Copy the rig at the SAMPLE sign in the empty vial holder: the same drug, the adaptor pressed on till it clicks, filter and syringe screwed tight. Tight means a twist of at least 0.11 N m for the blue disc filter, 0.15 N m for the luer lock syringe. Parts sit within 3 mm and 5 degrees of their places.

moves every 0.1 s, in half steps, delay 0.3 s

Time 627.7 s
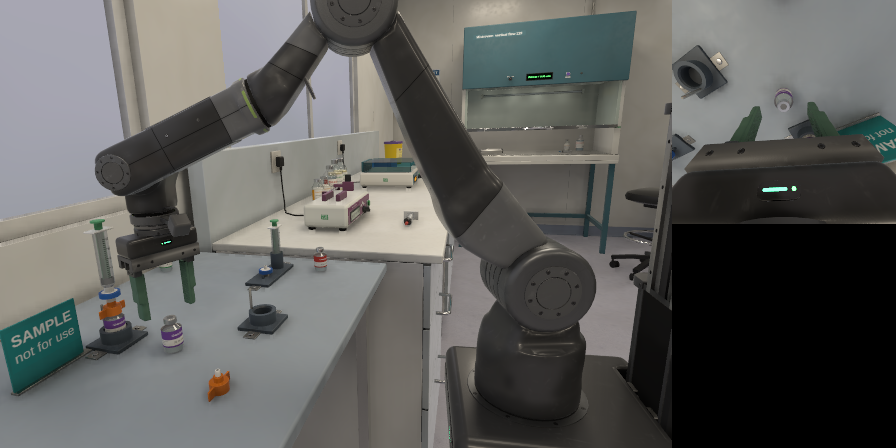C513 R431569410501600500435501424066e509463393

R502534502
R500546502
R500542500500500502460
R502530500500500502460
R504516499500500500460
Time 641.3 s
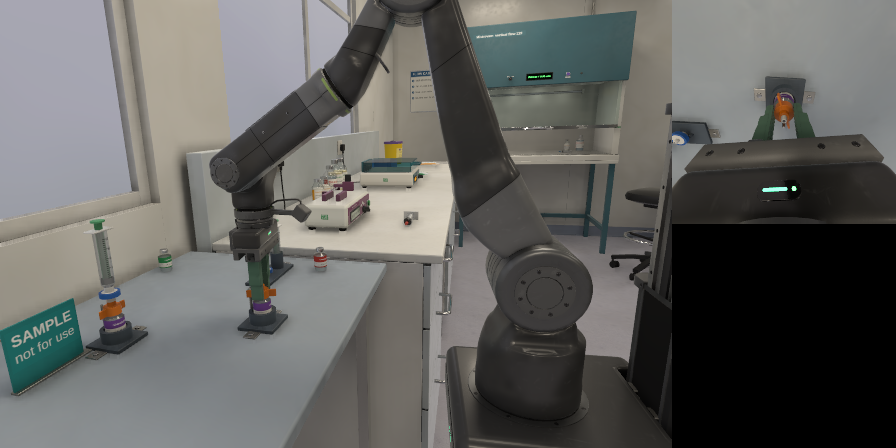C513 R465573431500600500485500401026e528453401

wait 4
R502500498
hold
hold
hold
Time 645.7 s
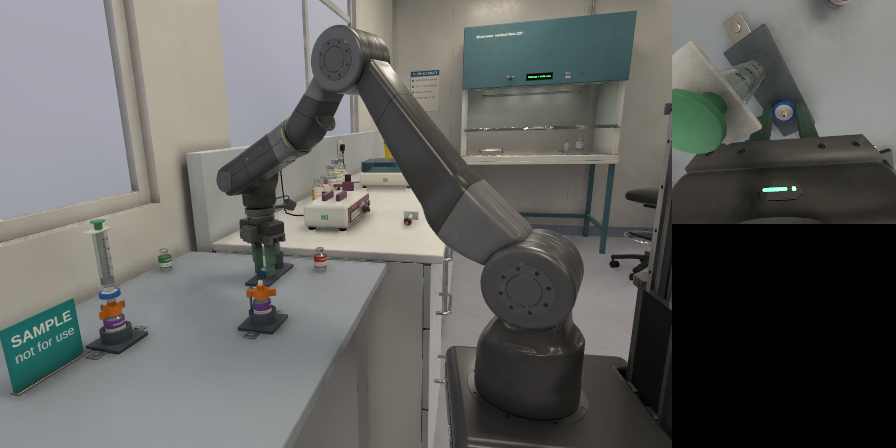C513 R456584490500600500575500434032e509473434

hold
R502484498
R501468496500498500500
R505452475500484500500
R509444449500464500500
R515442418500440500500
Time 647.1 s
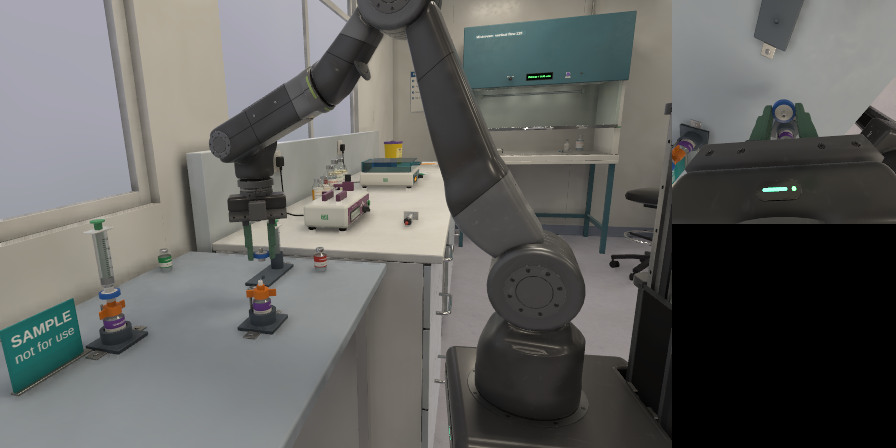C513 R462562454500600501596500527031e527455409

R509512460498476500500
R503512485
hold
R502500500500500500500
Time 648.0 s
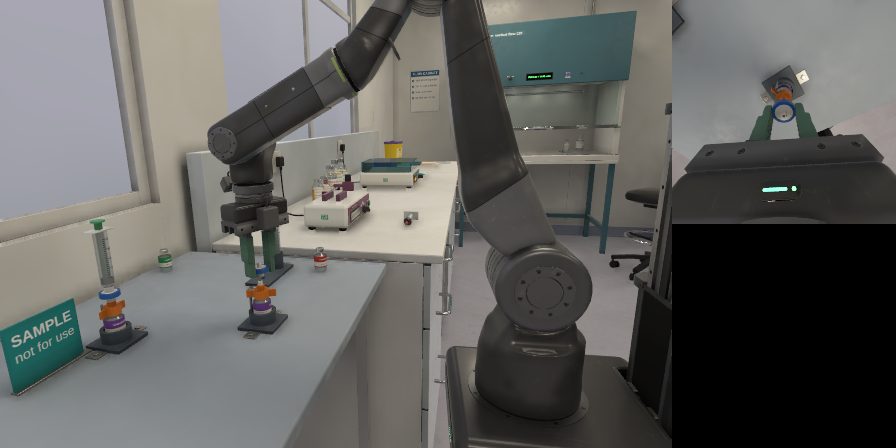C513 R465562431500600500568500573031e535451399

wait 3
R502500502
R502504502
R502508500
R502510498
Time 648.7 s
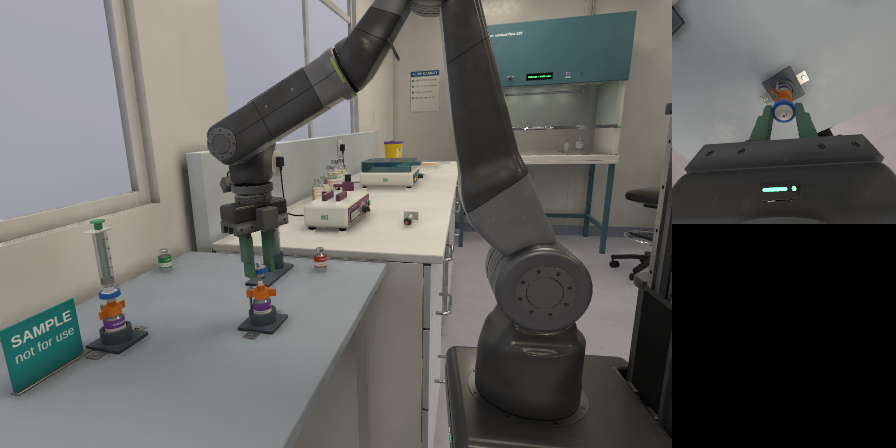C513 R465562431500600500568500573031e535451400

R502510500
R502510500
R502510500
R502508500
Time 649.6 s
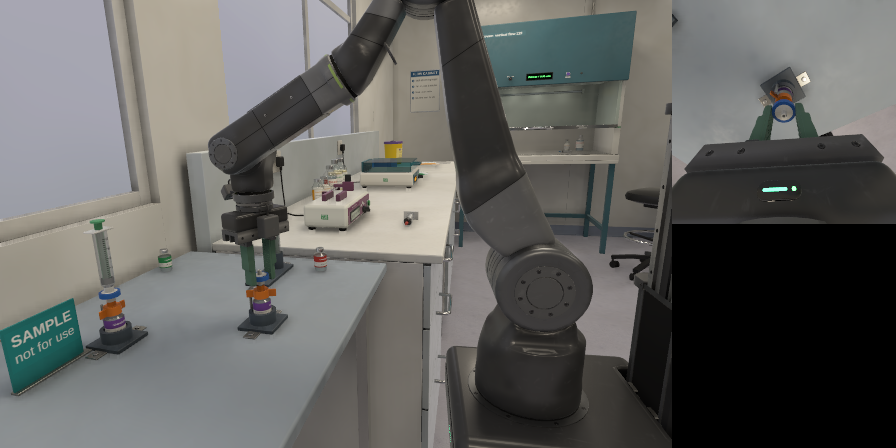C513 R465566431500600500568500573031e533451400

R500504500500602500500
R500504500500610500500
R500504500500612500500
R500504500500612500500
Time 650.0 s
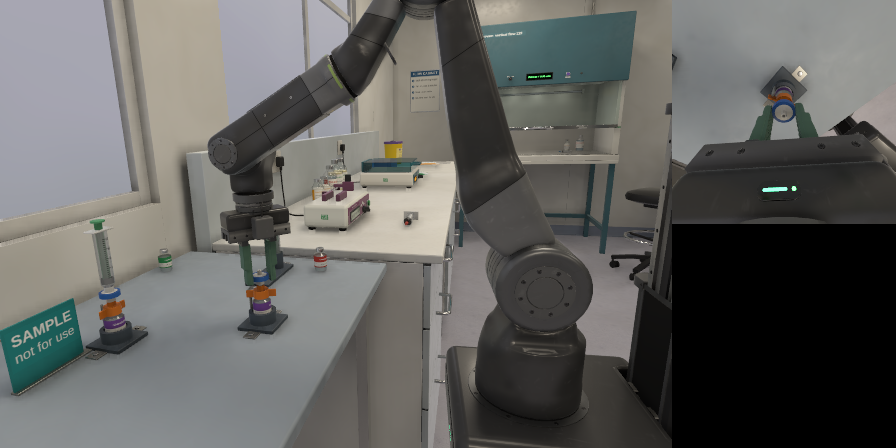C513 R465566431500600500590500543031e532452400

R500504500500612500500
R502504500500612500500
R502504500500612500500
R502504502500612500500
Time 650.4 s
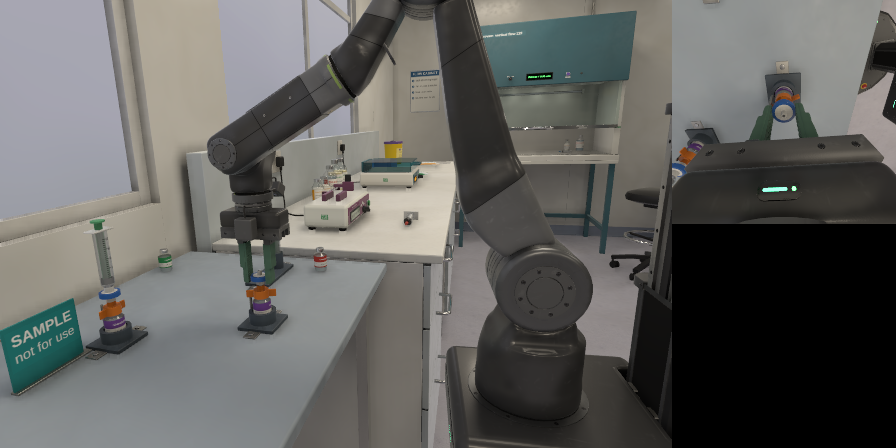C513 R465566431500600500593500463031e532452400

R502504502500612498500
R502504502500612498500
R502504502500610500500
R504504499500610500500
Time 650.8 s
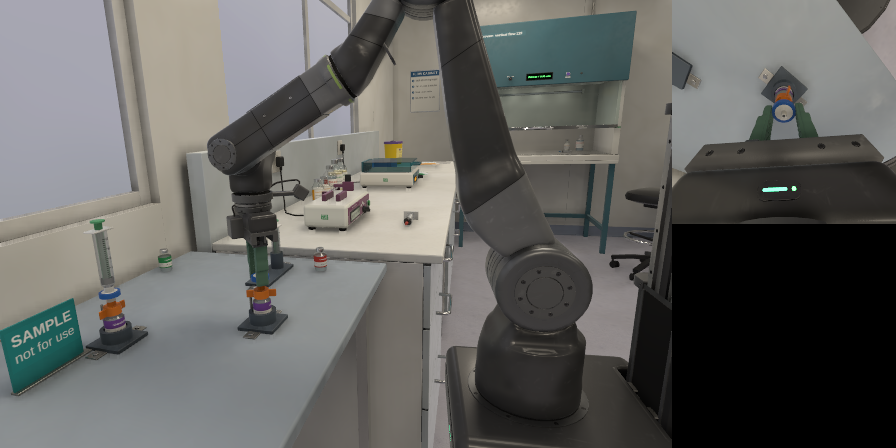C513 R464566431499600500545501411031e532452400

R504504499500612500500
R504504499498612500500
R504504499498612500500
R504504499500612500500
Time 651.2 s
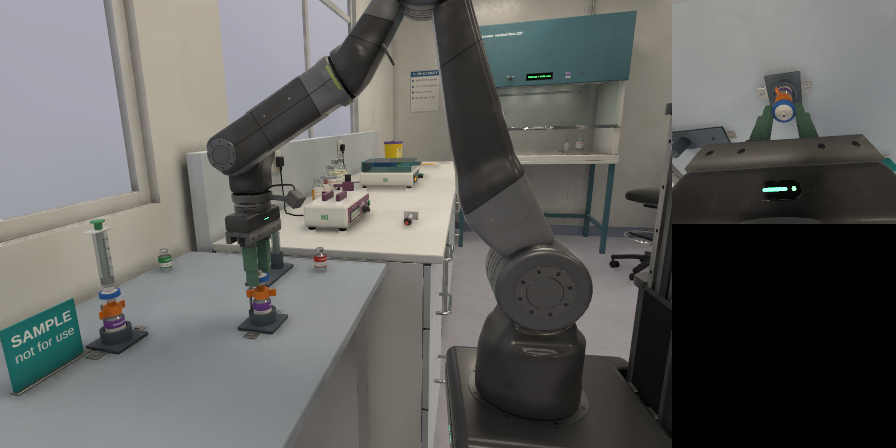C513 R464566431500600501456500410031e532452400

R504504499500612500500
R504502499498612500500
R504502499498612500500
R504502497500612500500
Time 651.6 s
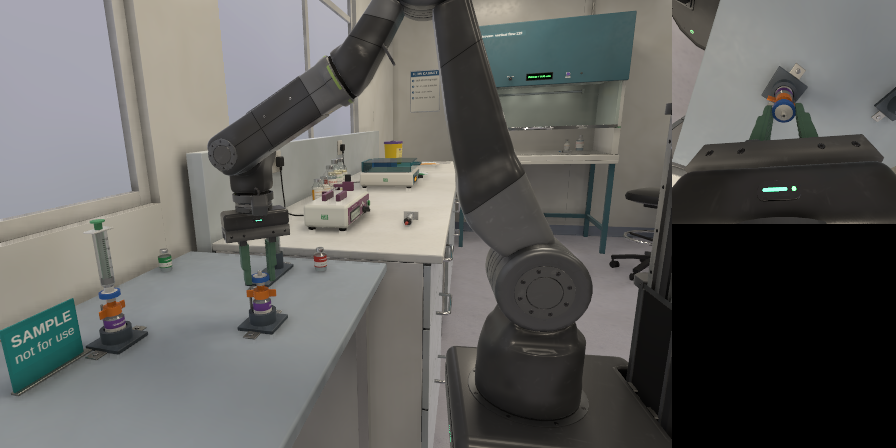C513 R465566432500600501404500471031e532452400

R504500497500612500500
R502500498500610500500
R502500498500606500500
R502498500500582500500
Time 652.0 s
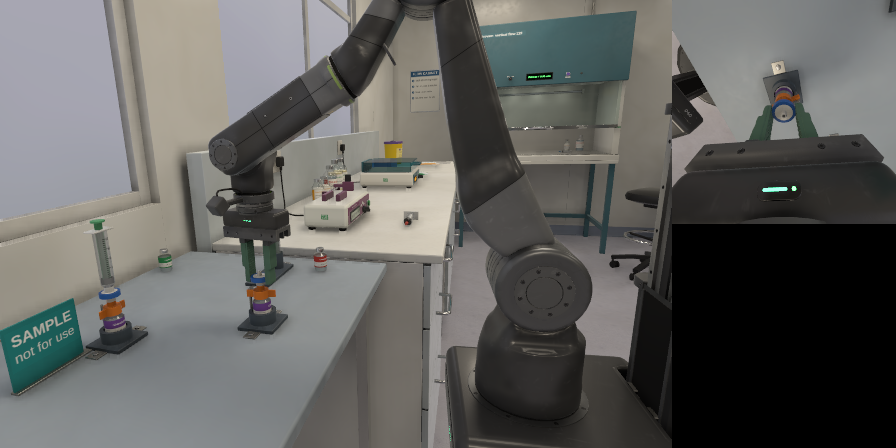C513 R465566431500600500414500551031e532452400

R502498500500554500512
R502498500500528500500
hold
hold
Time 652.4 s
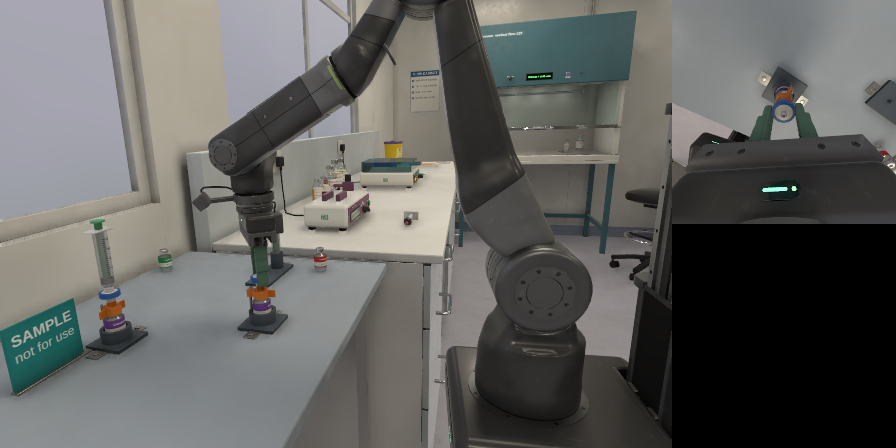C513 R465566431500600500471500596031e532452400

R502500500500494502500
R502500500500470502500
R500498500500444500500
R500498500500426500500
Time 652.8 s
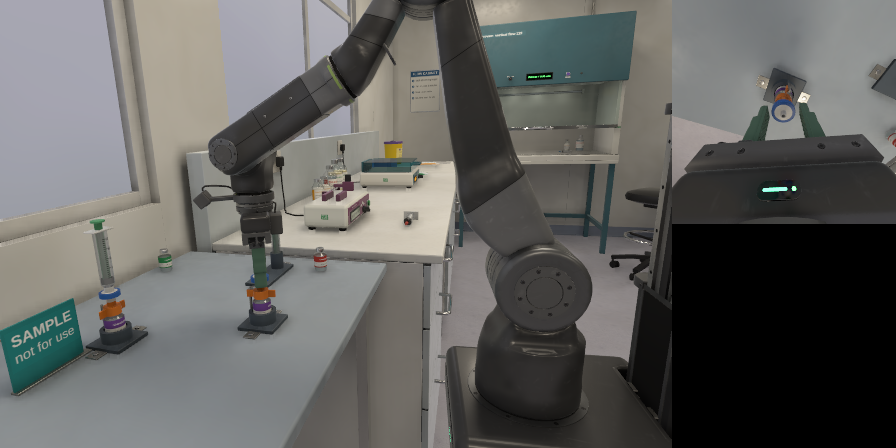C513 R465566431500600500483500599043e532452400

R500500498500418500500
R502500498500416500500
R500498500500414500500
R500498500500414500500
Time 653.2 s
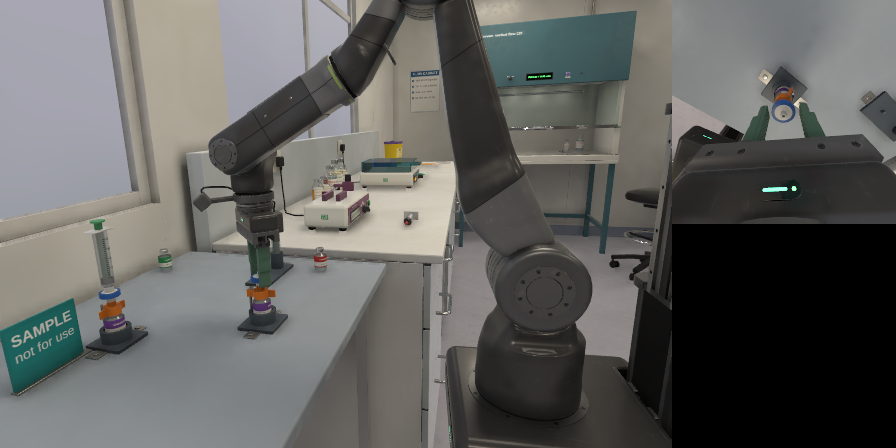C513 R465566431500600500449500586043e532452400

R502500500500418500500
R502500500500434500500
R502498500500454500460
R502498500500476500460
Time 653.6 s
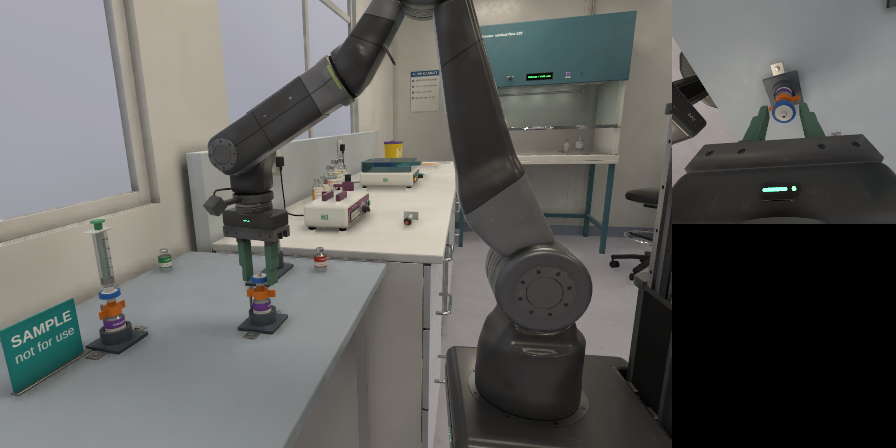C513 R465566431500600500408500539043e532452400

R502500498500494500460
R502500498500500500463
R502500500500506500500
R502502500500528500500
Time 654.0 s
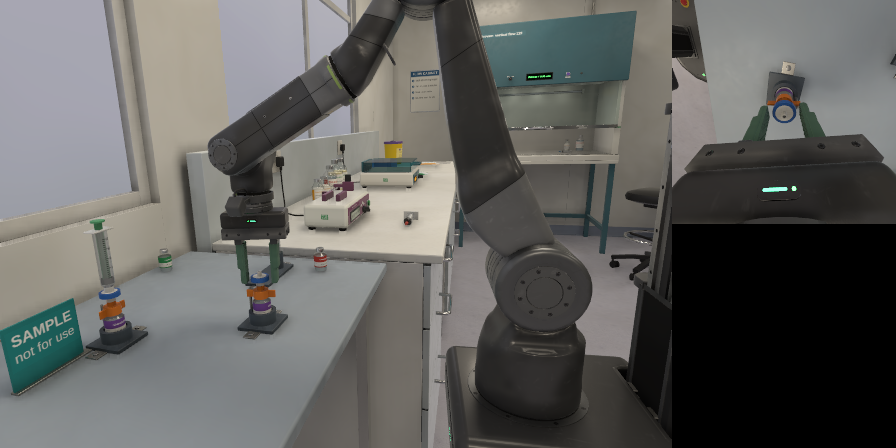C513 R465566431500600500400500503037e532452400

R502504500500552500500
R502506500500564500500
R502508500500568500500
R500510500500568500500
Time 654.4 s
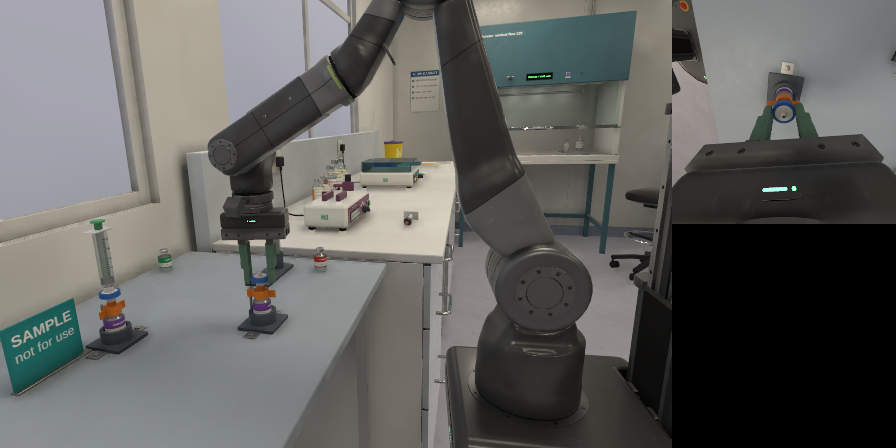C513 R465566431500600500401500512031e532452400

R500510500500568500500
R502510500500568500500
R502510500500564502500
R500510500500554502500
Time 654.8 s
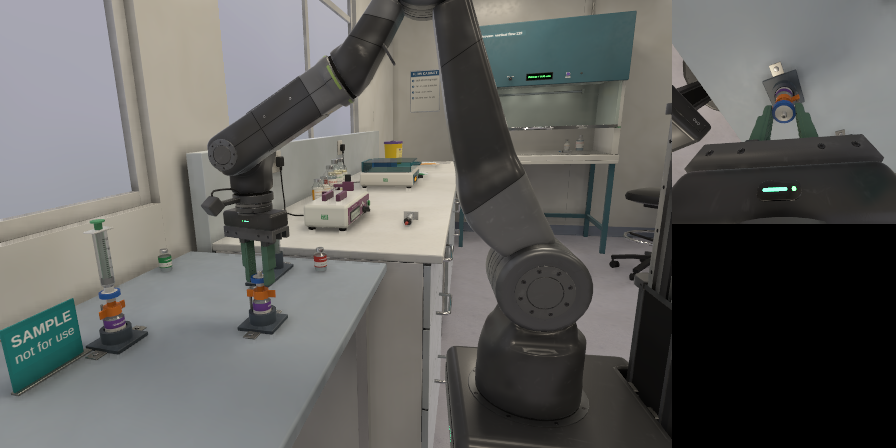C513 R465566431500600500418500557031e532452400

R500510500500544500500
R500510500500532500500
R500510500500524500500
R500510502500514500500
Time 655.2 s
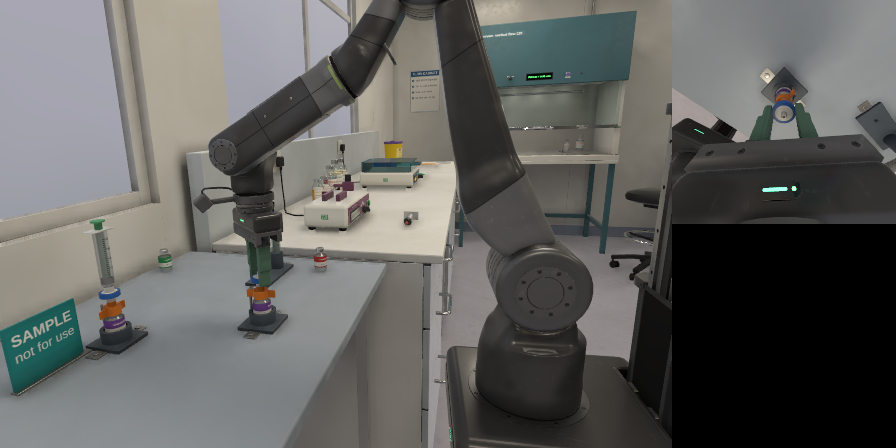C513 R465566431500600500450500587031e532452400

hold
hold
R500510502502488500500
R500510502502474500500
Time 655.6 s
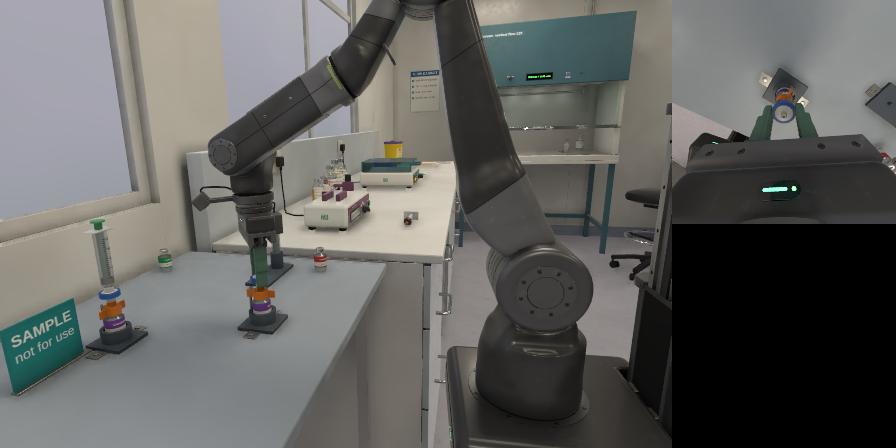C513 R465566431500600500465500594031e532452400

R502510502500474500500
R502510500500480500519
R502506500
R502502500500496498500
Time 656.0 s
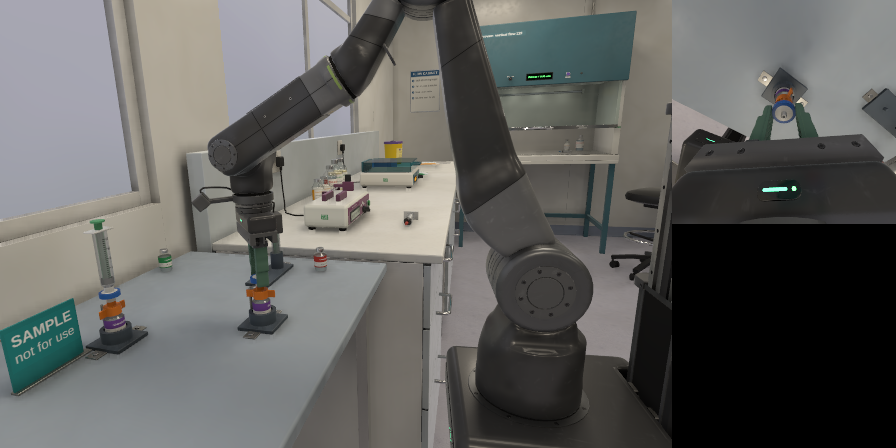C513 R465566431500600500457500590031e532452400

hold
hold
hold
hold
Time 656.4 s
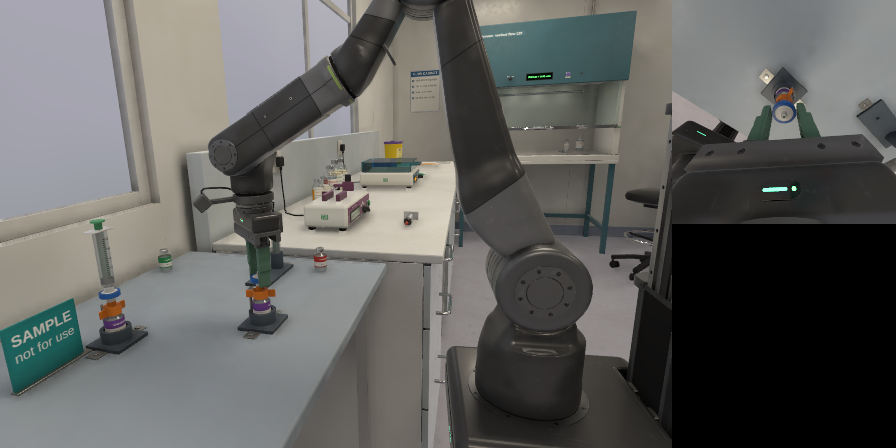C513 R465566431500600500449500586046e532452400

hold
R502484500500498500496
R501468504
R501448526500492502500
R498436555500482502500
R498438586500474500500
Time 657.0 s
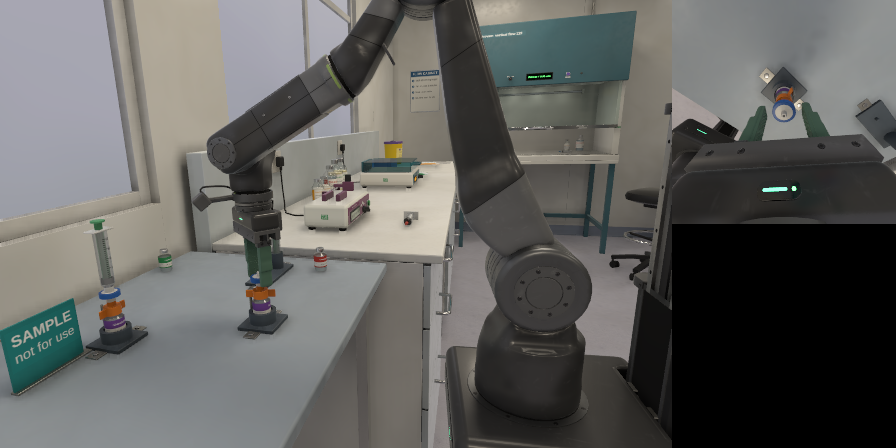C513 R465564431500600500448500586050e532452400

R496450609500470498500
R495464621500466500500
R493476625502462500500
R495482625502460500500
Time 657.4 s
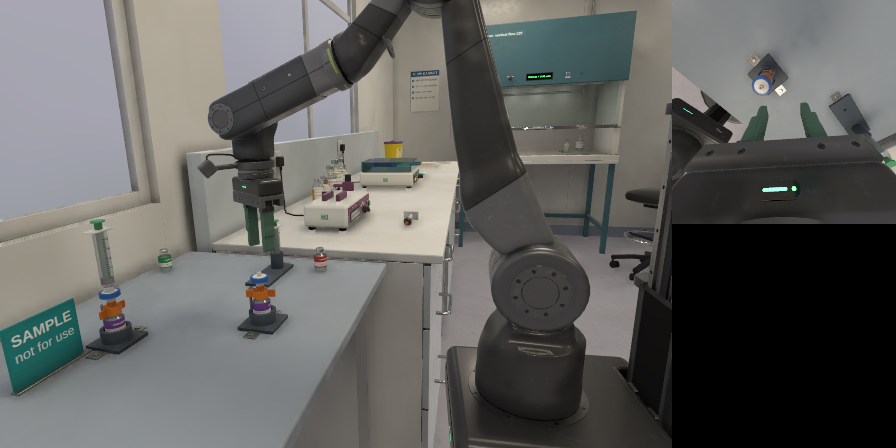C513 R464552445500600500436500577046e536451403

R495488625502460500500
R495494625500462500500
R495502623500466500500
R495510613502472502500
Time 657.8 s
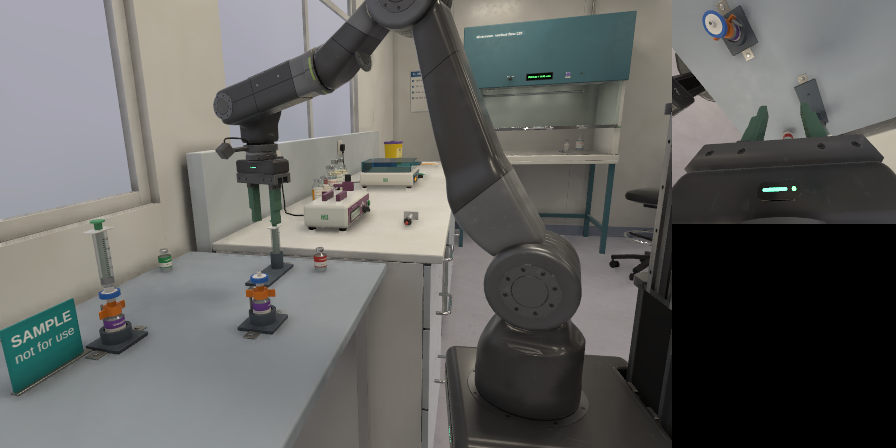C513 R463547472500600500417500556046e530455414

R496514596502476502500
R498518564502484500500
R500518533502492500500
R502510510
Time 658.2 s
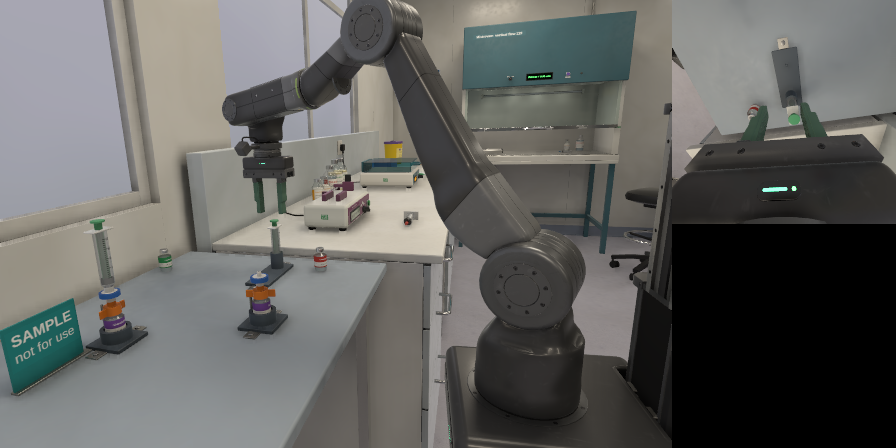C513 R462548498500600500406500535046e521463429

R502502502
hold
hold
hold
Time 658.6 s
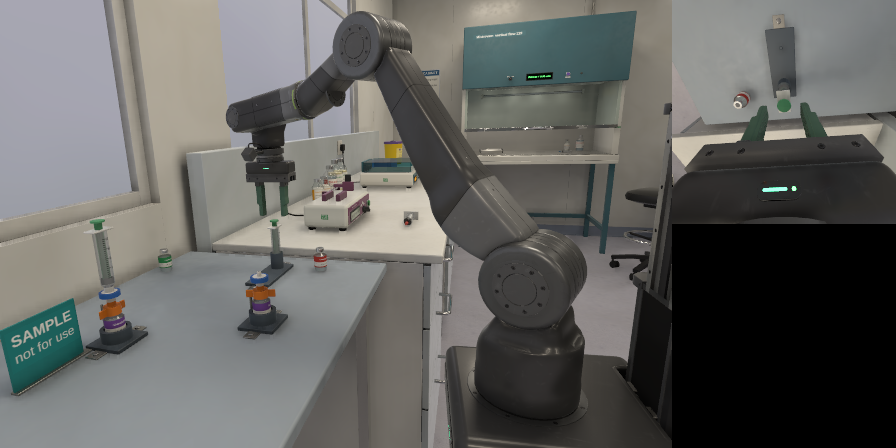C513 R461551505500600500404500529046e518468436

hold
R501496496
hold
R501498496
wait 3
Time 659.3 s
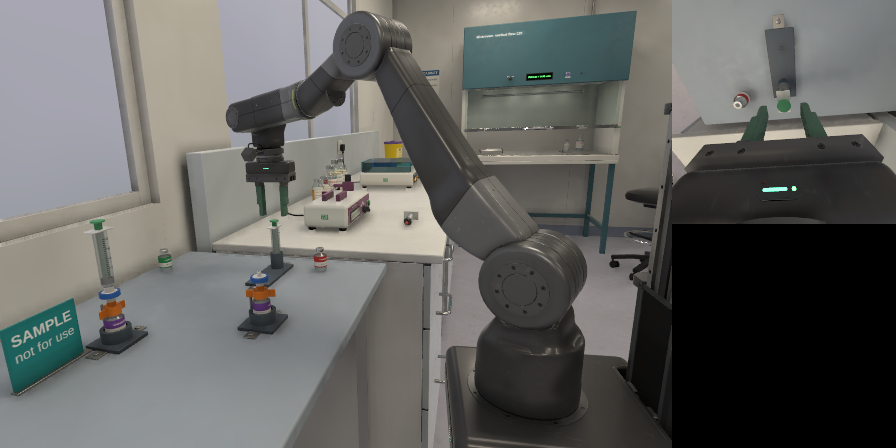C513 R461551505500600500404500529046e518468436

R502522498
R501546496
R502560498
R502556498500500500460
R502540498500500500460
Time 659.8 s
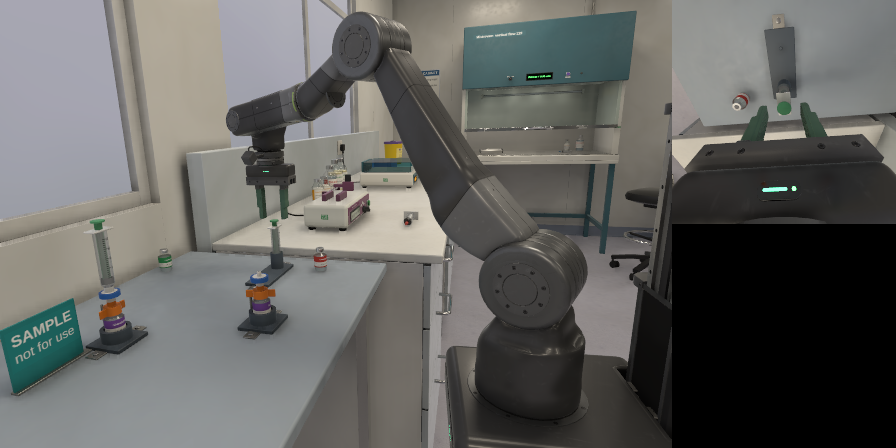C513 R461555505500600500404500529046e518469436

R502522498500500500460
R502508498
R502502498500500500464
hold
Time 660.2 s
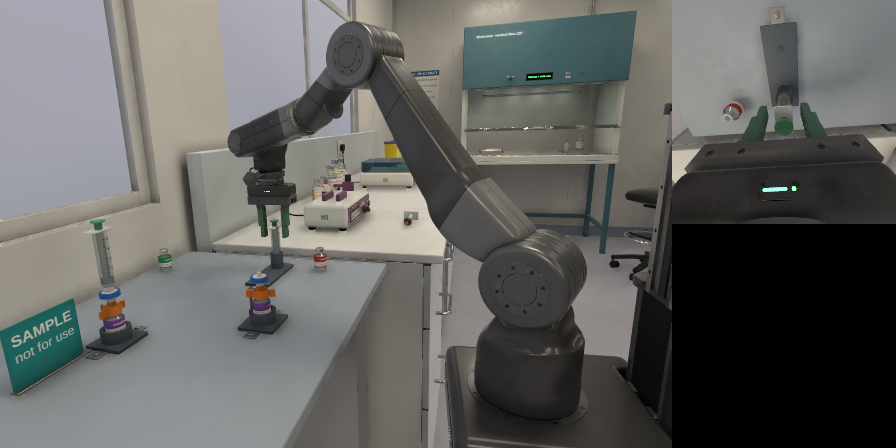C513 R461565505500600500404500529046e515471438

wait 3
R502484498
R502466498
R502442498
R503428493500496502500
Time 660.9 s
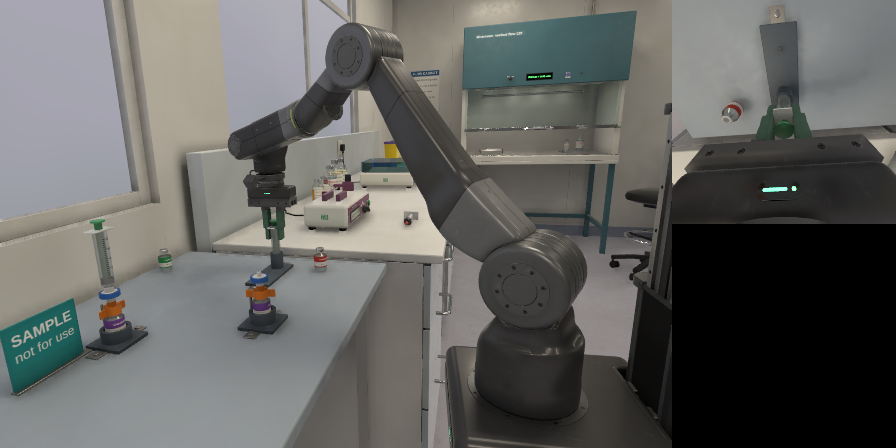C513 R461566505501600500404501529021e515472438

R503430471500476502500
R505444442500452500500
R506454415500424498500
R505460399500404500500
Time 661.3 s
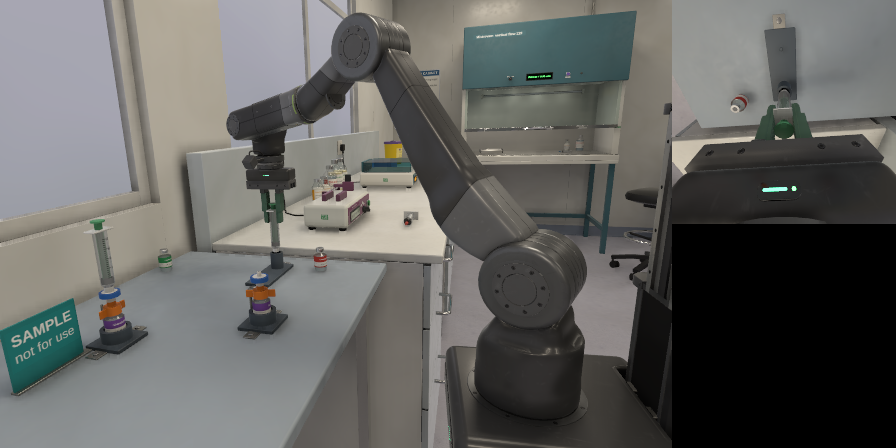C513 R461553504499600500403499526021e518469436

R507468397500396500500
R508472401500394500500
R506478405500392500500
R507480407500392500500
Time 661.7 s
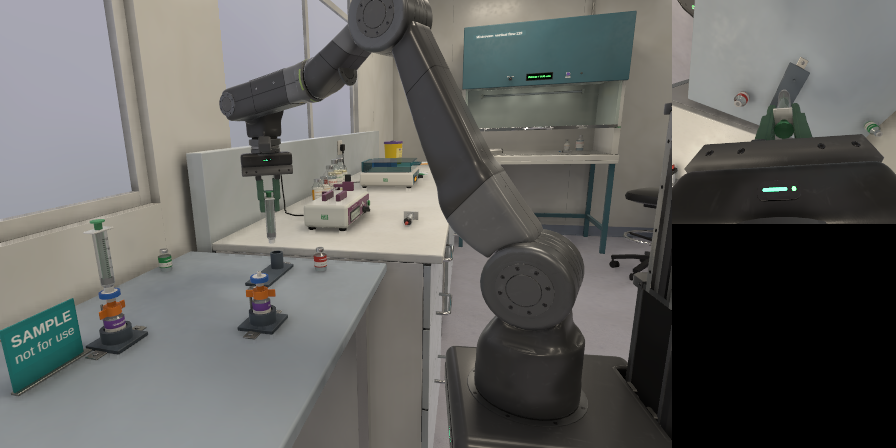C513 R462544486500600500406500467021e524460424

R507482407500394498500
R508482405500394498500
R508486401498394500500
R507488397498394500500
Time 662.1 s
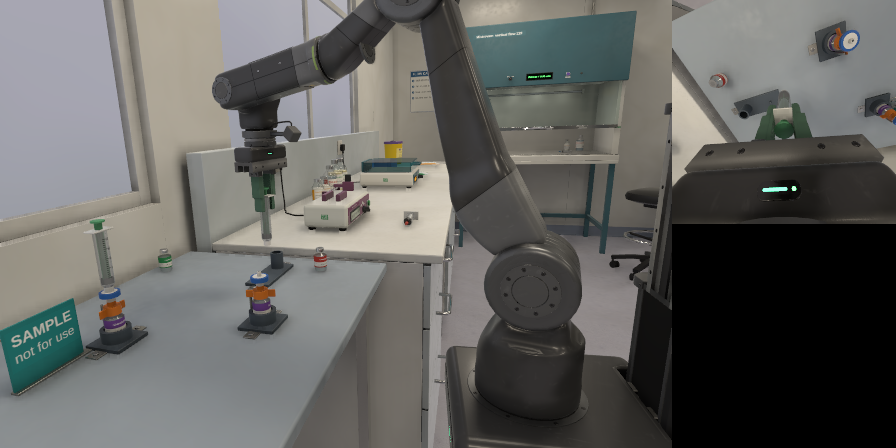C513 R463540466500600501459500409021e532453412

R507494397500404500500
R508502403500418500500
R505510430498442500500
R503514461498466500500
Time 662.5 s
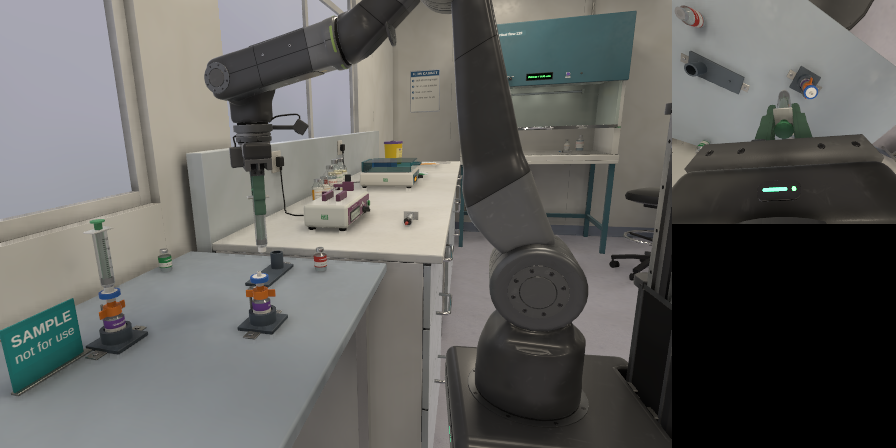C513 R464537444500600500536500407021e540449403

R501512485
R501504496500496500500
R502500500
hold
